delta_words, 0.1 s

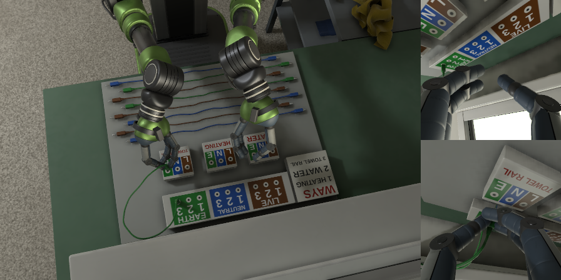R -86 902 199, 23 78 -58, 79 19 58, 0, tips 0 -9 145, 12 -3 142, -12 10 146. L 132 823 209, -11 70 -71, 87 -28 -41, 17, tips 0 18 145, 12 -17 147, -12 -17 147. Base. Camera 992, 4 96 28, 100 -4 0

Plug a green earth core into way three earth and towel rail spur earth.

R left 1 down 8t500512495i500497498m500479489 L right 0 tipaway 0 open 1t500500500i500500500m500500500 B500500500
